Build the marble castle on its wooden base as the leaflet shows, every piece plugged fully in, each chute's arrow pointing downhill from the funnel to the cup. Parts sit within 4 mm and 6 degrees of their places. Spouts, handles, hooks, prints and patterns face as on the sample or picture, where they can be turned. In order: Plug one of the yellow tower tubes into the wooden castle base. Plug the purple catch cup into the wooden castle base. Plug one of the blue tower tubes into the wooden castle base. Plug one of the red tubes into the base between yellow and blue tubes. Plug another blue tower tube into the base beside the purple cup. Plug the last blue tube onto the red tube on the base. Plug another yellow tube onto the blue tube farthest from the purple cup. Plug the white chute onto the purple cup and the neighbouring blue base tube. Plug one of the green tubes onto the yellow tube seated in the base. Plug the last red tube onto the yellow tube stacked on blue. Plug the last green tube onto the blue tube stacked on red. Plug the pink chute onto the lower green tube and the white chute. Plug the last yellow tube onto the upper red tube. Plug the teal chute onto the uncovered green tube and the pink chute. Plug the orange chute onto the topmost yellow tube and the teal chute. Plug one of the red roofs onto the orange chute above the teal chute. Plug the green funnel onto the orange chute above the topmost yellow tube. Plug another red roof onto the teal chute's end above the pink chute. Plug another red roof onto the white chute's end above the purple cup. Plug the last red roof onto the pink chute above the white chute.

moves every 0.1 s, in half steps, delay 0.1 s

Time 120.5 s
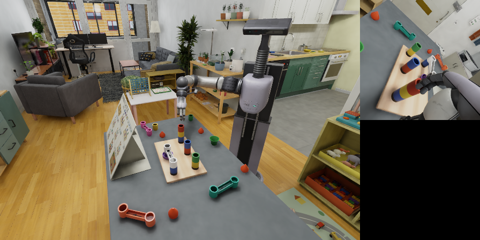C530 R500618474500600499493499400052t513507604i520571605m505571604r492534555e522591559

R539552629502454501500
R539552629503452499500
R539554629503452499500
R539554629502452501500
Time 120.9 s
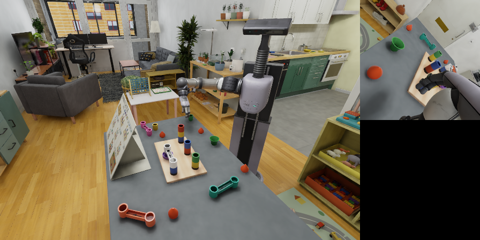C530 R506626496500600499519499402052t513507604i520571605m505571604r492534555e535600573

R539556629502454501500
R538558625502456501500
R533558608503462499500
R526556585503468499500
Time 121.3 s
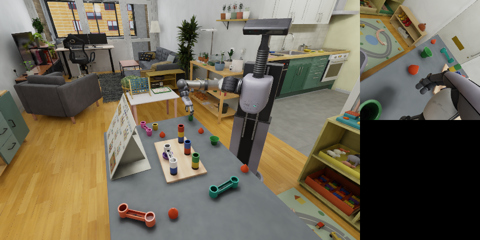C530 R512635520500600499545500411052t513507604i520571605m505571604r492534555e554607582

R516540552e549502517
R507524523502490501500e530496510
hold
hold
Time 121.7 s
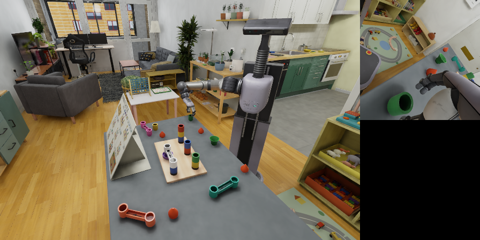C530 R514640527500600500553500415052t513507604i520571605m505571604r492534555e558607584

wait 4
R499500496
hold
R499500497
hold
hold
hold
R505502497501500498500
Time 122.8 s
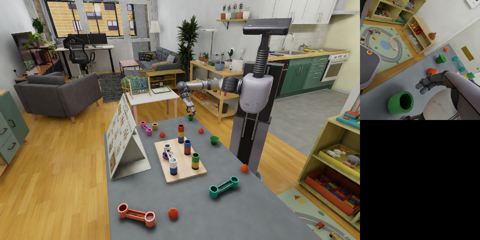C530 R514640527500600500553500415052t513507604i520571605m505571604r492534555e558606584

R511502499
hold
hold
hold
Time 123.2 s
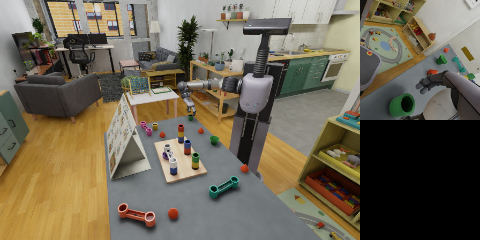C530 R515640527500600500553500415052t513507604i520571605m505571604r492534555e559606585

hold
R501514496t500505500i500495500m500496500
R501526496t500506500i500494500
R501540496t500506500m500496500
R499544496t500505500i500495500m500496500
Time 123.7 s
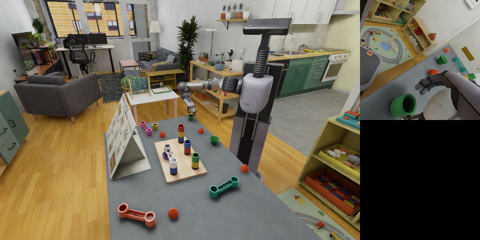C530 R515642527500600500553500415045t513510604i520567605m505568605r492534555e559607585

R499540496t500504500i500495500m500496500
R499532496t500504500m500496500e513498504
Rt500504500i500496500m500496500
R501510496t500504500i500496500m500496500
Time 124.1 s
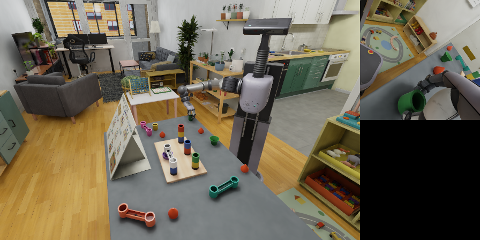C530 R515648527500600500553500415035t513515604i520562605m505564605r492534555e560607585

Rt500504500i500496500m500496501
Rt500499500i500501500m500496501
Rt499500500i499500500m500501500
Rt500510498i499495499m500497498
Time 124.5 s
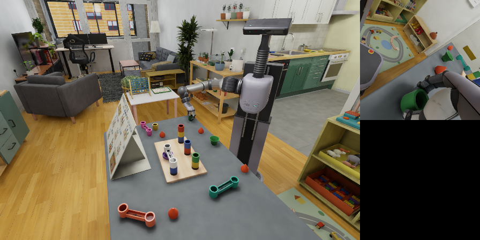C530 R515649527500600500553500415031t513516605i520560605m505560606r492534555e560606585

R500492487t501519495i499491498m500494497r500500497
R503470473t502516496i500492498
R508452446500502500500t502517496i499491498m500492498
R513446411500504500500t502516496r500500498
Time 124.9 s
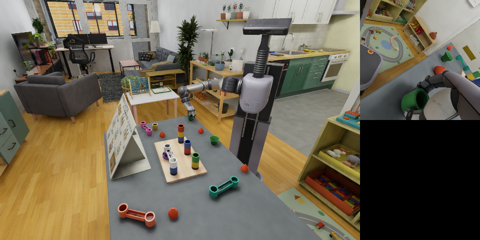C530 R515647526500600500553500415027t513519604i520559605m506560605r492534553e559606585

R518450384500508500500r500500498
R520456365500508500500r500500498
R520460359500508500500t501518495i499491498m499491497r500500498
R519464356500508500500t502521494i499489497m499490497r500500498
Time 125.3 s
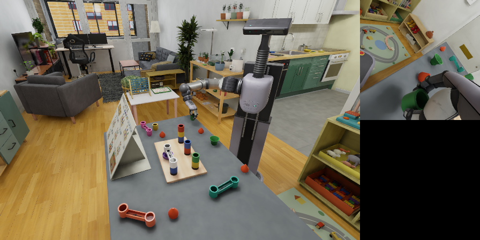C530 R518639511500600500550500414027t513519604i520558605m506560605r492534550e550603582

R512466356500508500500t502523493i499488497m499489496r500501498
R504466356500510500500
R494466355500510500500t502525492i498487497m500487496r500501499
R485466356500510500500r500501499
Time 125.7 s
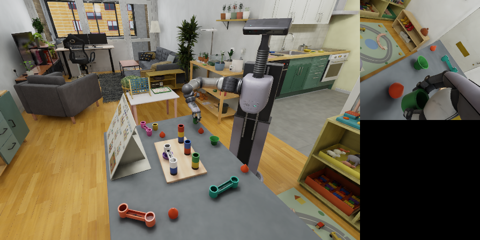C530 R521633488500600500546500411026t513520604i520558605m505559605r492535548e533597571

R474466356500508500500
R465466360497508501500
R455466363497508501500
R448466365497510501500
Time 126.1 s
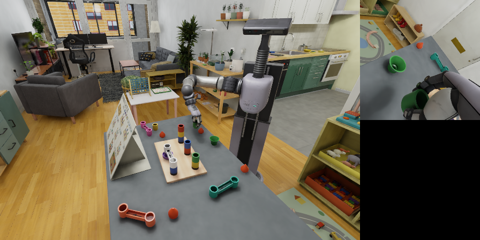C530 R519627466501600501542501409026t513519604i520557605m505559605r492536547e518588553

R443468367499510502500
R439470368499510502500
R442478377499508502500
R449492394499508502500
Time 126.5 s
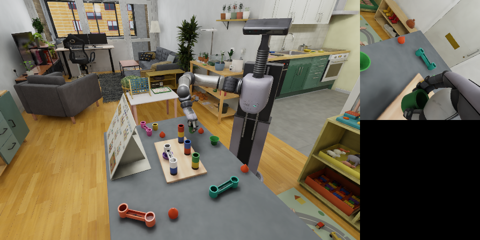C530 R510620441500600500537500407026t513519604i520557605m505559605r492536547e511577527

R463500422
R477504454
hold
hold
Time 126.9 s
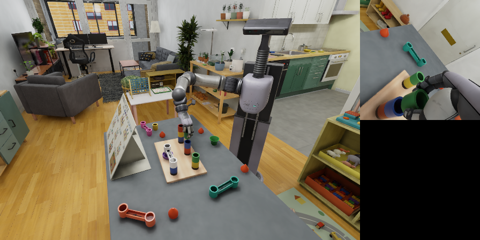C530 R505620429500600500535500406026t513519604i520557605m505559605r492536547e511575517

hold
hold
R501510496499500497500
R503516499496500494500
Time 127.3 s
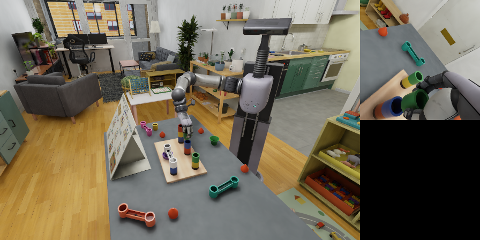C530 R504620429500600500534500406026t513519604i520557605m505559605r492536547e511575517

R504518499496500492500
R504518499
R503522499499500496500
R501528496
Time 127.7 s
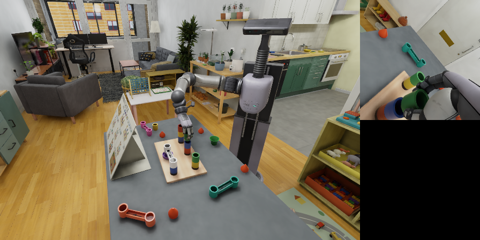C530 R505622430503600498534497406026t513519604i520557605m505559605r492536547e511577518

R499530496
R499528496
R499526497
R499526497
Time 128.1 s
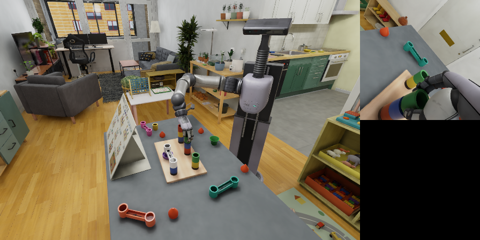C530 R505626430504600498534496406026t513519604i520557605m505559605r492536547e510578518

R497532497
R497534495
hold
hold
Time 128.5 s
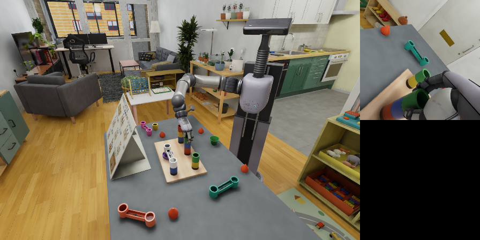C530 R505628430504600497534496406026t513519604i520557605m505559605r492536547e510578518

hold
R497516495t501519495i499491497m500491497
R497512495t500507499i499497499m500497499
R497508495t500499500i500501500m500501500
R497506497t500498500i500503500m500502500
R497500497t500498499i500504500m500504500
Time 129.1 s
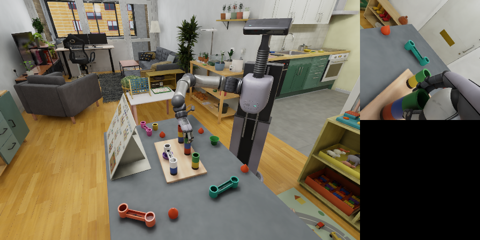C530 R505629430504600498534497406029t514517605i520558605m505559605r492536547e510579518

R499488497t500497500i500504500m500504500
R496464501500502500500t499491500i500511500m500509500r500499504
R489440507500508500500t499493500i500509500r500498505e502496549
R466428526499520502500r500498505
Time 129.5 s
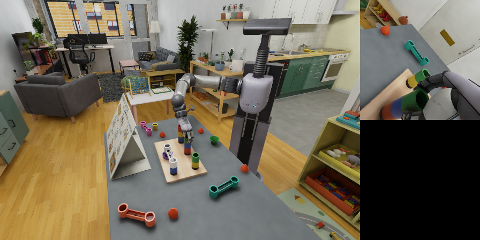C530 R505627430504600498534497406038t513513604i520564605m505565605r492535548e510578519

R443430550501534503500t500499500r500499504
R425444567502546501500r500500503
R418460574502550501500
R416476573502552501500
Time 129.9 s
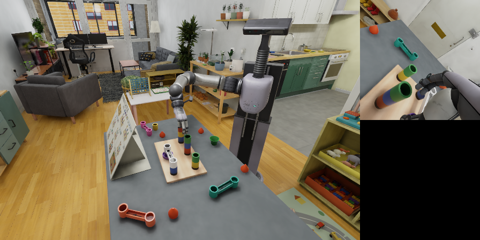C530 R498615437503600497519497402048t513509604i520570605m505570605r492533554e511576526

R416484573502552501500r500500501
R416494573502552501500
R416502575502552501500
R416510575502550501500
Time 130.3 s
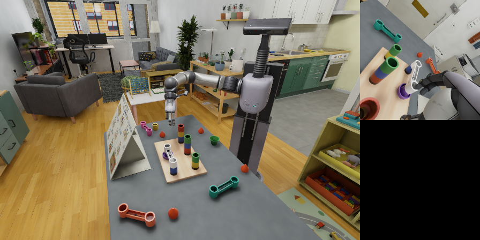C530 R484611449502600497490497401048t513509604i520570605m505570605r492534555e512578536

R416520575504550501500
R416530575504552501500
R416540575504552501500
R416548575502552501500
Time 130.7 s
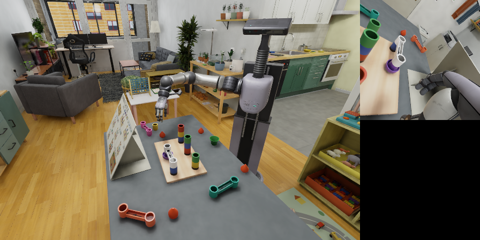C530 R470613462501600498462498408048t513509604i520570605m505570605r492534555e514581543

R418556576502552501500
R418566576502552501500
R418572574502552501500
R416578573502550501500
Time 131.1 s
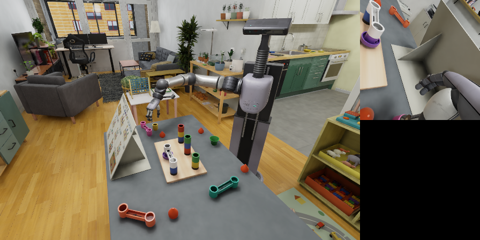C530 R455622474500600498437499423048t513509604i520570605m505570605r492534555e515584547

R419578572502550501500
R430578563504544501500
R445570551502534501500
R467548529502522501500
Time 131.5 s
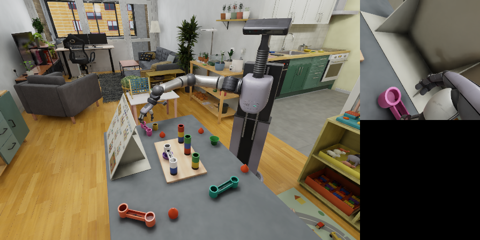C530 R442634486500600499418500443048t513509604i520570605m505570605r492534555e515586547

R483526513
hold
hold
hold
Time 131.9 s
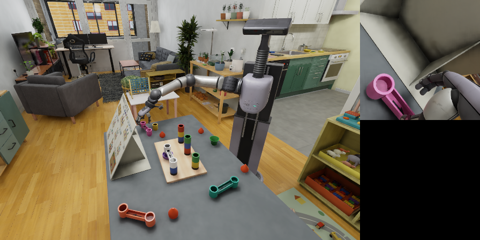C530 R437640490500600500412500452048t513509604i520570605m505570605r492534555e515586546

hold
hold
R504502495
R506502494
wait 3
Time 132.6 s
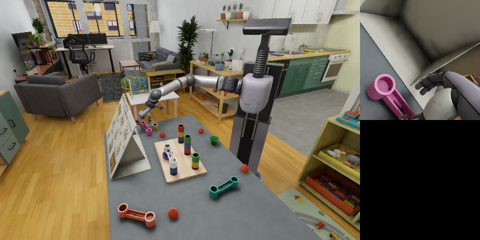C530 R438640490500600500413500452048t513509604i520570605m505570605r492534555e515586546

hold
R504502499500496500500t500505500i500495500m500495500
R508504501500494500500
R508514501t500505500i500495500
R506524500t500504500i500495500m500496500
R505536497t500504500i500495500m500496500
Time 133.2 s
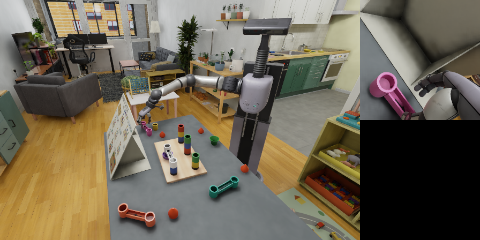C530 R438641491500600500414500449039t513514604i520565605m505565605r492534555e515586547

R503542497t500504500i500495500m500496500
R503538497t500504500i500495500m501496500
R503530497t500504500i500495500m501496500
R503518497t500504500i500495500m500496500
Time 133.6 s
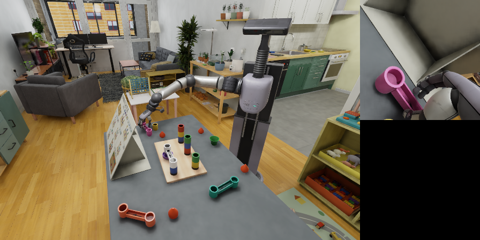C530 R438647491500600500414500449028t513518604i520558605m505560605r492534555e515587546

Rt500504500i500495500m500496500
Rt500504500i500495500m500496500
Rt500504500i500495500m500496500
Rt500499500i499500500m500496501
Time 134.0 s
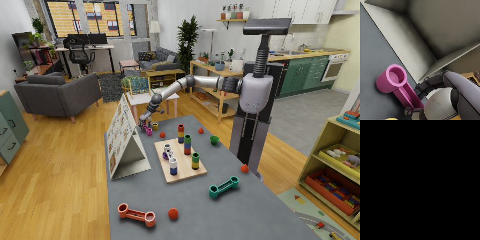C530 R438648491500600500414500449020t513521605i520553606m505555605r492534555e515587546

Rm500496501
R506490489503498499500t500505499i499497499m500500499
R513464481502492501500t501512497i500493498m500498498r500500499
R527438458500484500500t501517496i499492498m500496497r500500497
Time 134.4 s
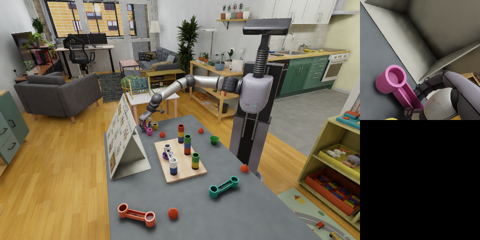C530 R439647490500600500414500448019t513522605i520552605m506554605r492534555e515587546

R543422434500474500500t501516496i499492498m499494498
R558416410500464500500i499491498
R565418395500458500500i499491497r500500498
R567422389500456500500t502514496m500494497r500500498
